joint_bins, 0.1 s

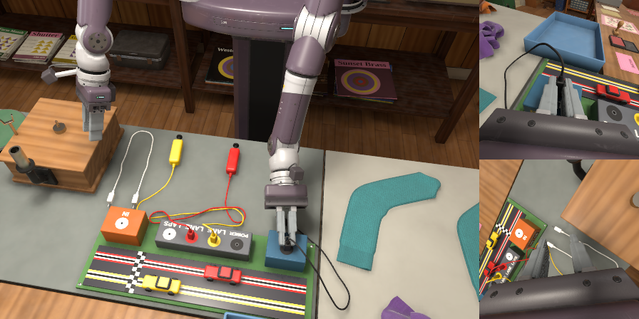R joints 23 14 56 86 -149 -1 -5, 458 -358 209, 37 -15 -92, -72 -67 -18, 37. L joints -16 61 80 16 -147 48 -14, 606 121 85, 92 15 -37, 16 -99 0, 13. Torso joints 827. Base. Camera 1037 83 891, -62 -10 -78, -15 99 0

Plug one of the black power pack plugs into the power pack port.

128 128 128 128 128 128 128 100 128 128 128 128 129 127 127 75 128 128 128 128
